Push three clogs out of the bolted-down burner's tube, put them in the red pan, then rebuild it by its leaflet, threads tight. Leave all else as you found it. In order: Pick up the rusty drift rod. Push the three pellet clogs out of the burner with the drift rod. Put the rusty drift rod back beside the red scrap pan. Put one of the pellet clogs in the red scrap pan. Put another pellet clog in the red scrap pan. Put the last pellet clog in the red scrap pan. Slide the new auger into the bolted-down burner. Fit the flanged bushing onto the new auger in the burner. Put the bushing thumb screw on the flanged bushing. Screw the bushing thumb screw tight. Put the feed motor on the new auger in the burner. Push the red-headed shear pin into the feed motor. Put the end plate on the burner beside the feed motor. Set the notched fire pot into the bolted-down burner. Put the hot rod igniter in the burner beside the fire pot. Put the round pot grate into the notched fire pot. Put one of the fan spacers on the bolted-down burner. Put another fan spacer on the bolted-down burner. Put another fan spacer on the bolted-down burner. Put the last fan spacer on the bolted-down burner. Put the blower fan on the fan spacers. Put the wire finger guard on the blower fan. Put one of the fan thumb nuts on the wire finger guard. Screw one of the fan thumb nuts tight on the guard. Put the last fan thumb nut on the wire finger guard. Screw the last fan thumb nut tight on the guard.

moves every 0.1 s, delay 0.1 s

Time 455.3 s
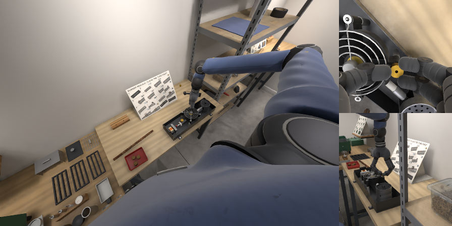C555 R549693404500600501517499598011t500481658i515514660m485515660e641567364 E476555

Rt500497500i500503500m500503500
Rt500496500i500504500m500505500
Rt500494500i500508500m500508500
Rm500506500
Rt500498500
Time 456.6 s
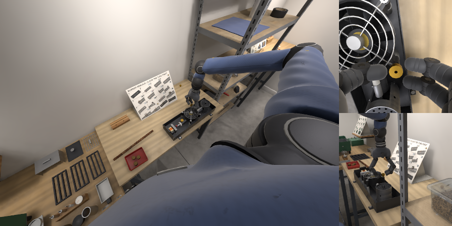C555 R549693404500600501443499582024t500476658i515523660m485523660e640566364 E476555

R499498499500452500500
R499498499500451500500
R500499499500451500500e499497501
R500498499500452500500
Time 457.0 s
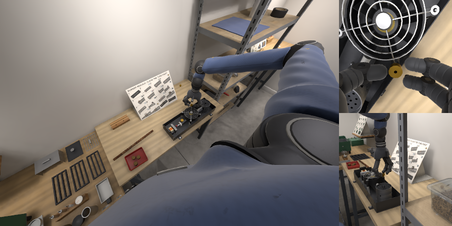C555 R549693404500600500403500523024t500476658i515523660m485523660e640564365 E476555

R499498499500452500500
R499499499500451500500e500496501
R499498500501452500500
R499498499501452500500
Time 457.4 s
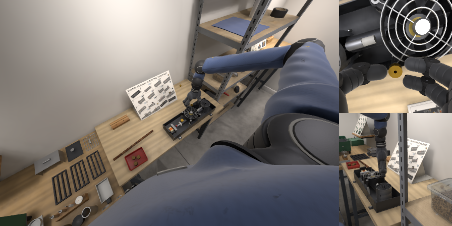C555 R549693404500600500411500453024t500476658i515523660m485523660e639562365 E476555

R499498499500452500500e498496502
R499498499500451499500
R499498499500451499500
R499498498500452500500e499496501
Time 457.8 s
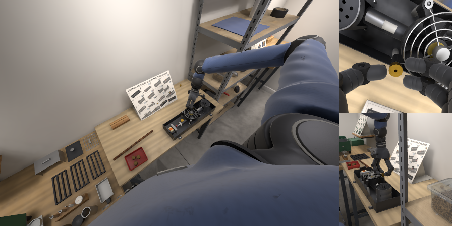C555 R549692404500600500465500406024t500476658i515523660m485523660e638560366 E476555

R500498499500452500500
R500499498500452500500
R499499498500452500500e500495501
R499498499501452500500
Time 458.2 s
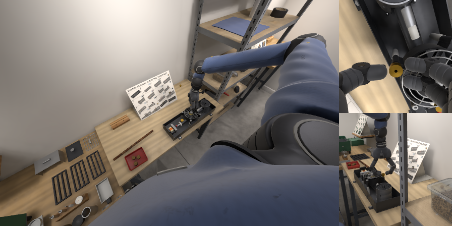C555 R549693404500600500535500406024t500476658i515523660m485523660e638558367 E476555

R499498499501451500500
R499499498500451500500
R499498498500452500500e497496502
R499498498500452500500
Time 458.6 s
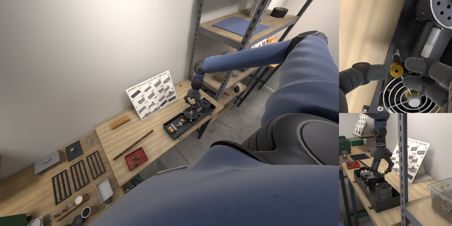C555 R549692404500600500589500454024t500476658i515523660m485523660e637556368 E476555

R499498499500452500500
R500499498500452500500e497496502
R500498498500451500500
R500498498500451500500
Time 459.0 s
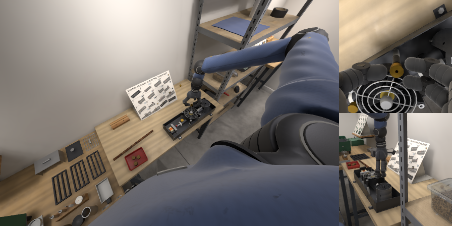C555 R549692404500600500597500524024t500476658i515523660m485523660e636554368 E476555

R500499498500452500500e499496501
R499498499500452500500
R499498499501462500500
R500499498500482500500
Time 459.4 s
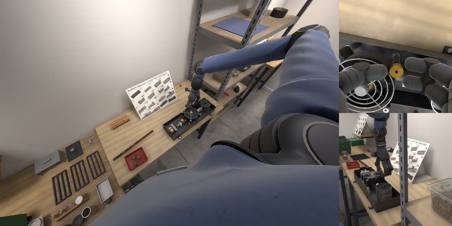C555 R548693404500600500565500576024t500476658i515523660m485523660e636553369 E476555

R500499498500496500500
hold
hold
Rt500505500i500495500m500495500
hold
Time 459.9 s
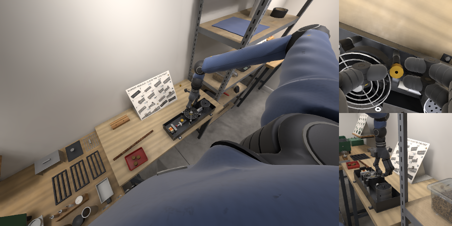C555 R549693404500600501559500581023t500477658i515522660m485522660e636553369 E476555

hold
Rt500503500i500495500m500495500
Rt500498500i500495500m500495500
hold
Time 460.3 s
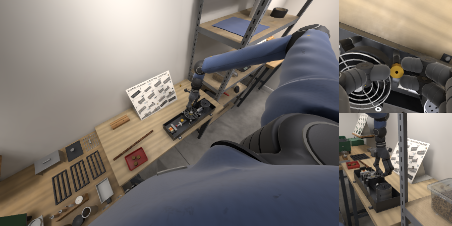C555 R549693404500600501559500581013t500481658i515516660m485516660e636553369 E476555

Ri500495500m500501500
Ri500495500m500501500
Ri500495500
Rt500503499i500499499m500498499
Rt500506498i500497498m500495498
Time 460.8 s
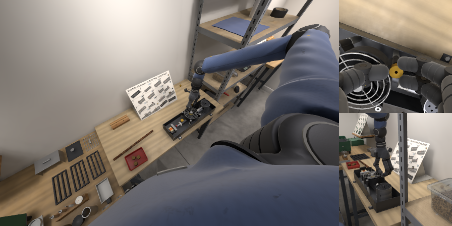C555 R549693404500600500559500581013t500479658i515512661m485516660e636553369 E476555

Rt500509496i500495496m500493497
R500498498t500505498i500496498m500495498
Ri500496497
R500498498500511500500t500505498i500495497m500494497
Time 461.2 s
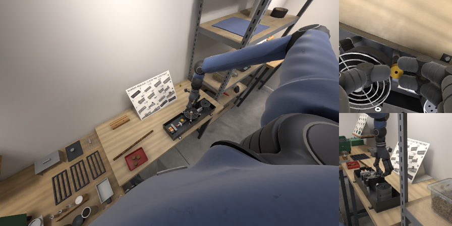C555 R549693404500600500559500581010t500482658i515512660m485515660e636553369 E476555

R500498498500530500500t500506497m500493497e500501500
R500498498500544500500i500494496m500492496
R499498498500548500500
R499498498500549500500t500506497
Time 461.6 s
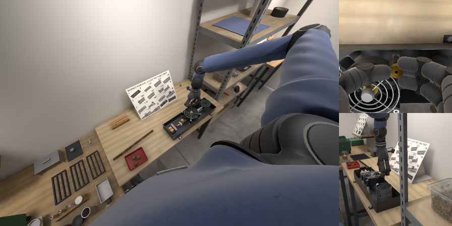C555 R549692404500600500592500538009t500482657i515512660m485515660e636553368 E476555

R499498498500549500500e503504498
R499498498501549500500
R499498498501549500500
R499498498500549500500
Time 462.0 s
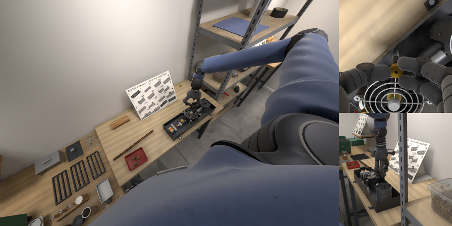C555 R549693404500600501597500476009t500482657i515512660m485515660e637556368 E476555

R499498498500550500500e503505498
R499498498500550500500
R498498498501549500500
R498498498501549500500e503503498
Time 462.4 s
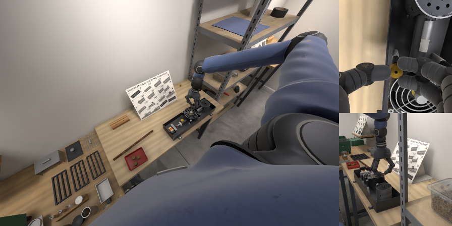C555 R549693404500600500549500413009t500482657i515512660m485515660e638558367 E476555

R498498498500549500500
R498498498500549500500
R498498498500549500500
R498498498501549501500e503504497
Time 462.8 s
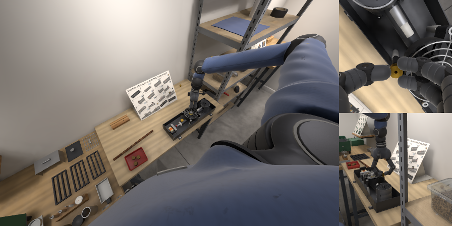C555 R549693404500600500479500402009t500482657i515512660m485515660e638560366 E476555

R498498498501549500500
R498498499500549500500
R498498499500549500500e502506498
R499498499500549500500
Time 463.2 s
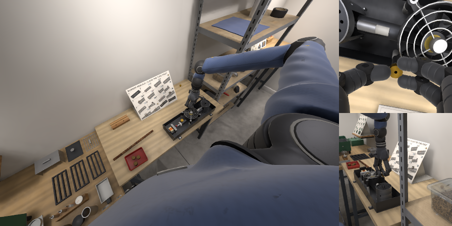C555 R549693404500600500419500441009t500481657i515511660m485514660e639562366 E476555

R499498499501549500500e501502499
R499498499501549500500
R499498499500549500500
R499498499500548500500
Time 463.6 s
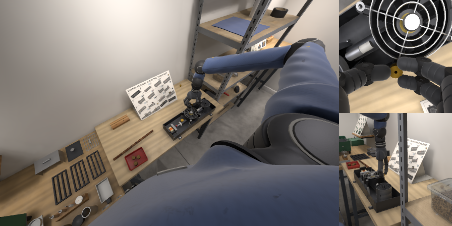C555 R549693404500600501400500510009t500482657i515511660m485515660e640563365 E476555

R499498499500549500500e501503499
R499498499500549500500
R499498499500548500500
R499498498500548500500
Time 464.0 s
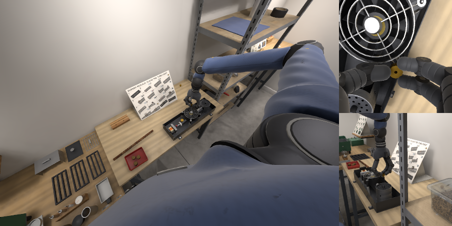C555 R549693404500600500432500573009t500482657i515511660m485515660e640565365 E476555

R499498498500549500500e502503498
R499498498500549500500
R499499498500549500500
R499498498500541500500e503502498
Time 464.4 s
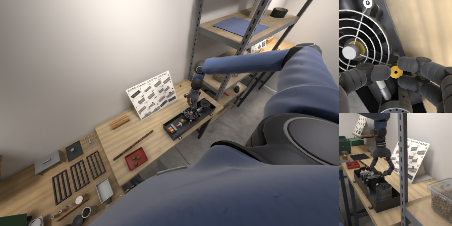C555 R549693404500600500498500600009t500482657i515511660m485515660e640567364 E476555

R499498498501522500500
hold
R500498498500500500500
hold
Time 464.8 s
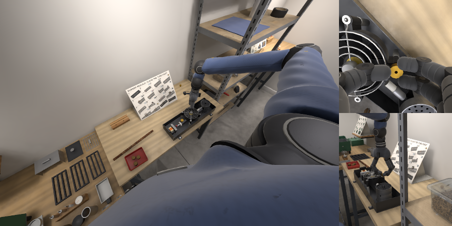C555 R549693404500600501518499598009t500482657i515512660m485515660e640567364 E476555

Rt500504498i500496498m500495497
Rt500501500i500499500m500499500
Rt500499500i500501500m500501500
Rt500497500i500503500m500503500
Rt500496500i500504500m500504500
Rt500493501i500509500m500506500
R499499499t500497501i500510500m500505500
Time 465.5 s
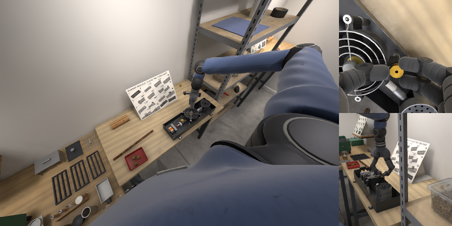C555 R549693404500600501517499598016t500479658i515515660m485518660e640567364 E476555

Ri500507500
hold
hold
R499498498500493500500
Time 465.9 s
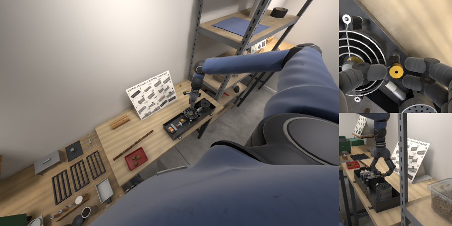C555 R549693404500600501517499598024t500476659i515523660m485522660e640567364 E476555

R500498498500474500500
R500498499500458500500
R500498499500452500500e501496500
R500498499500451500500
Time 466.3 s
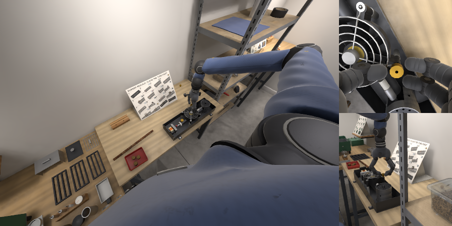C555 R549693404500600501483499599024t500476659i515523660m485522660e641567364 E476555

R499498499500451500500
R499499499500451500500e500495501
R500498499500452500500
R500498499500452500500
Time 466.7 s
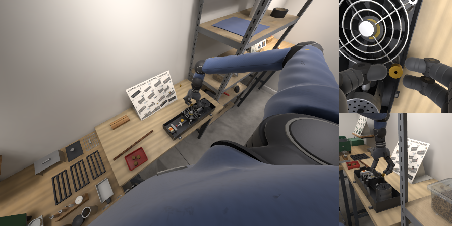C555 R549693404500600501416499555024t500476659i515523660m485522660e640564365 E476555

R500499498500451500500
R500498499500451500500e498495502
R499498499501451500500
R498498500501451500500
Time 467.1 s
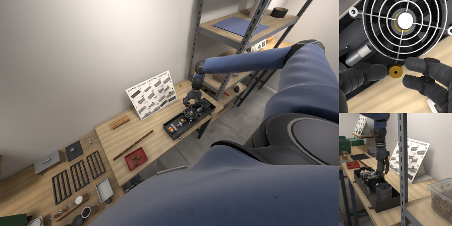C555 R549693404499600500401500485024t500476659i515523660m485522660e640562365 E476555

R500499498500452499500
R500498499500452499500e497495503
R499498499500451500500
R499498499500451500500
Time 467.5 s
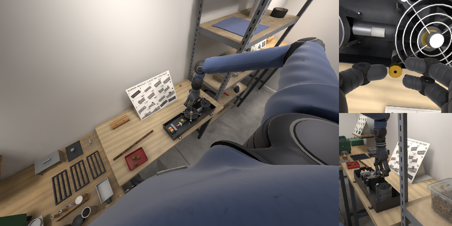C555 R549693404500600500436500423024t500476659i515523660m485522660e639561366 E476555

R500499498500452500500e499497501
R499498499501452500500
R498498499501451500500
R499499498500451500500e499497501
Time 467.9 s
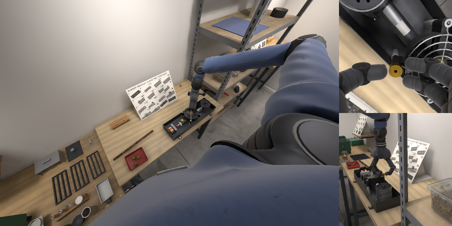C555 R549693404500600501503501400024t500476659i515523660m485522660e638559367 E476555

R499498499500452500500
R499498499500451500500
R499498498500451500500e498495502
R500498498500451500500
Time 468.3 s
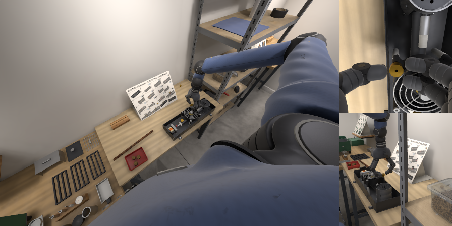C555 R549693404500600500569500428024t500476659i515523660m485522660e637557367 E476555

R500498498501451500500
R499499498501452500500e499495501
R499499498500452500500
R499498499500451500500
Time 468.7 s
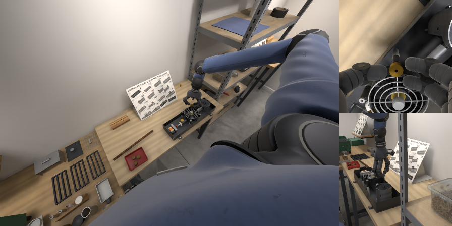C555 R548693404500600501600501491024t500476659i515523660m485522660e637555368 E476555

R500499498500451500500
R500498498500461500500e499496501
R499498499500480500500
R499498499500494500500
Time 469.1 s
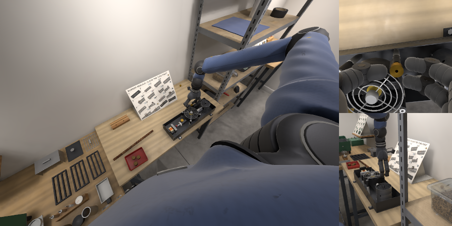C555 R549693404500600500586500551024t500476659i515523660m485522660e636553369 E476555

hold
hold
Rt500507500i500495500m500495500
hold
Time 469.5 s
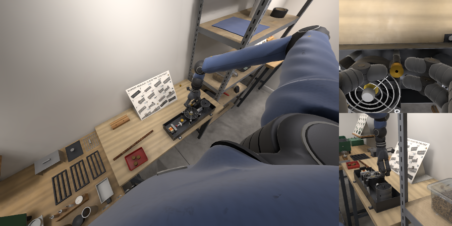C555 R549693404499600500585500553022t500477659i515522660m485522660e636553369 E476555

Ri500495500m500495500
Rt500499500i500495500m500495500
Ri500495500m500495500
Ri500495500m500495500
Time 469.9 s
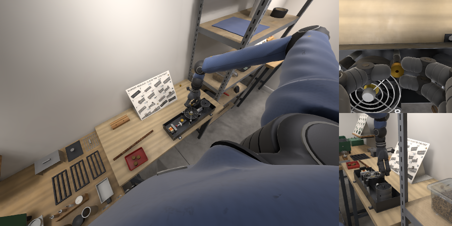C555 R549693404500600500585500553013t500480659i515516660m485516660e636553369 E476555

Ri500495500m500500499
Rt500501499i500499499m500499499
Rt500505498i500497498m500497498
Rt500506497m500495498
R499498498501509500500t500504498m500496498
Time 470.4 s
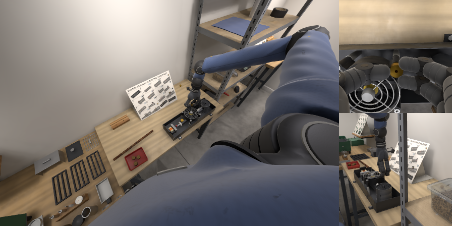C555 R549693404499600500585500553010t500481658i515514660m485514660e636553369 E476555

R499498499501528500500t500504498i500496498m500495498
R499498499500543500500t500504498i500495497
R499498499500549500500t500505497m500494497e501505499
R499498499500549500500t500507497i500493496m500493497
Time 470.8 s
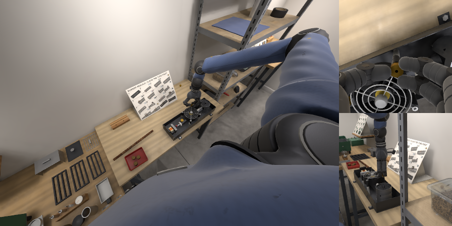C555 R548693404499600501600501501009t500482658i515514660m485514660e637555368 E476555

R499498499500549500500
R500498499500549500500t500508497i500492496m500492497e501503499
R500498498500549500500
R500498498500549500500t500508496i500491495m500492496
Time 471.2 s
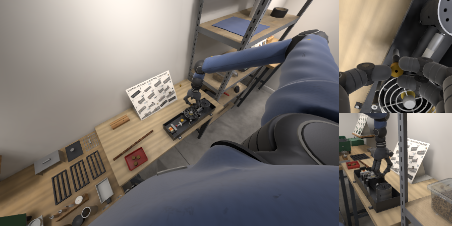C555 R549692404500600501575501434009t500482658i515514660m485513660e638556367 E476555

R500499498500548500500
R500499498500548500500
R500499498500549500500e501503499
R500499498500549500500
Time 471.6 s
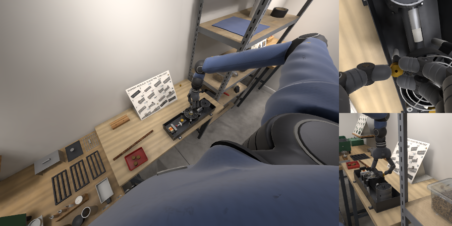C555 R549693404499600501512501401009t500482658i515514660m485513660e638559366 E476555

R499499498500549500500
R500499498500548500500
R500499498500549500500e501503499
R499499497500549500500
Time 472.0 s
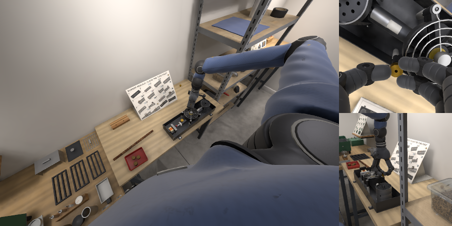C555 R549693404500600501451501413009t500482658i515514660m485513660e639561366 E476555

R499499497500549500500
R499499497500548500500
R499499497500548500500e503503498
R499499497500549500500
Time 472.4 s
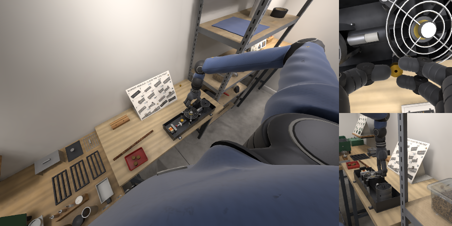C555 R549693404500600501403500476009t500482658i515513660m485513660e639563365 E476555

R499499497500549500500
R499499497500549501500
R499499497500549501500e501505498
R499499498500549500500
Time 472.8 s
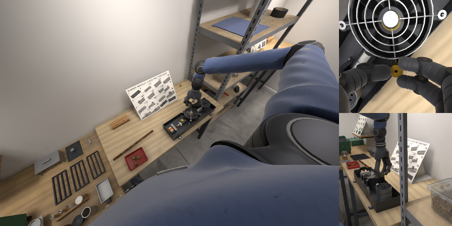C555 R549693404500600501412499547009t500482658i515513660m485514660e640564364 E476555

R498499498500549500500
R498499498500549500500e501503499
R498499499500549500500
R499499499500549501500i500496498
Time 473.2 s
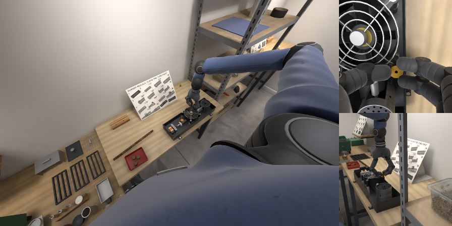C555 R549693404500600501465499594007t500482658i515509658m485515661e640566365 E476555

R499500499500549501500i500498500m500490495
R500500499500538500500t500509496m500489494e501502499
R500500499500519500500
Rm500487493
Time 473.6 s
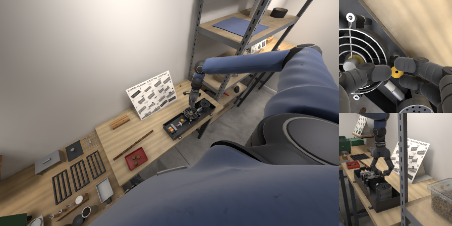C555 R549693404500600501517499599007t500483657i515507658m485517662e641567364 E476555

R500501499500501500500
R500498499
Ri500501501m500486493
R500499499
hold
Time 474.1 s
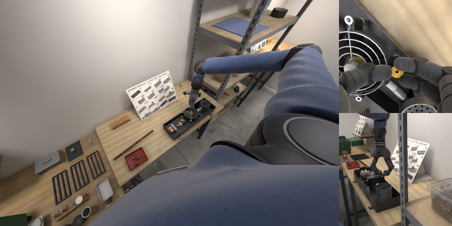C555 R548692404500600501517499598006t500483657i515507658m485517662e641567364 E476555

hold
Rt500507497m500487493
Rt500503499m500494497
Rt500499500m500501500
Rt500498500i500502500m500502500
Rt500496500i500504500m500504500
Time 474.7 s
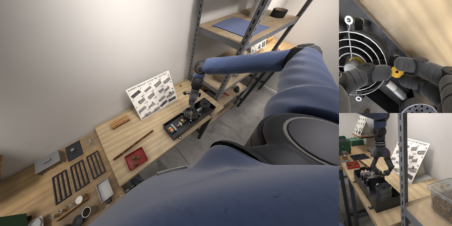C555 R549692404500600501517499598007t500483657i515507658m485518662e641567364 E476555

Rt500495500i500506500m500505500
Rt500492501i500512501m500506499
Rt500496501i500516502m500503498
Ri500513502
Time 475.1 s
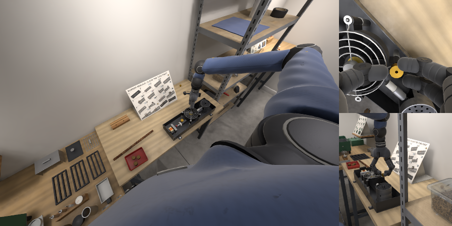C555 R549693404500600501518499598022t500476658i515517658m485523661e641567364 E476555

Ri500506502
Ri500501501
hold
Ri500499500m500499500
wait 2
R499486498
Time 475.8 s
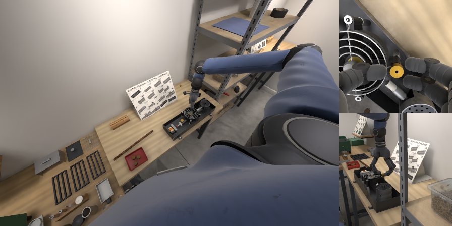C555 R549693404500600501517499598024t500476658i515523660m485522660e641567364 E476555

R499474501500498500500
R496475515500489500500t500502499i500498499m500498499
R493484531500479499500t500500501i500499500m500499500
R490497546500472498500t500502499m500498499e475498520
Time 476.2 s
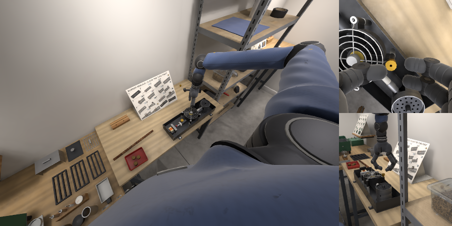C555 R547684411500600501501499600023t500477658i515522660m485521660e639564366 E476555

R489507554500467499500t500500501m500501500e469501523
R489512557501464499500m500501500e467502523
R489512556502463499500m500501500e463503524
R489511554502464499500e462503523
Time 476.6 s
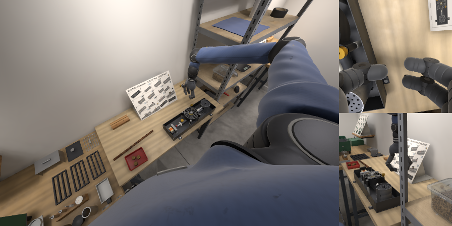C555 R543689434501600500452500588023t500477659i515522660m485522660e625564375 E476555

R490511552502466499500e462503521
R491510548502469499500
R491508544502472499500
R492508539502475499500
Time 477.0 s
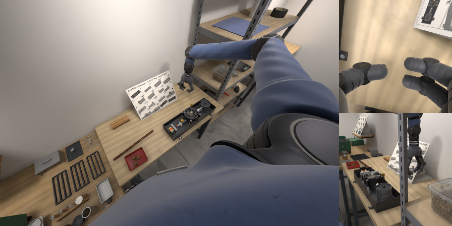C555 R539694456501600501417500556023t500477659i515522660m485522660e609565384 E476555

R493507536502476500500
R493507536503476500500
R493507536503476500500e463502513
R493507536502477500500
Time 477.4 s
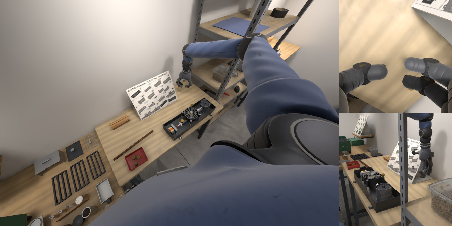C555 R536698472500600503403499523023t500477659i515522660m485522660e595566389 E476555

R493507536502477499500
R493508535502477499500
R493507534502477500500
R494506530502480500500
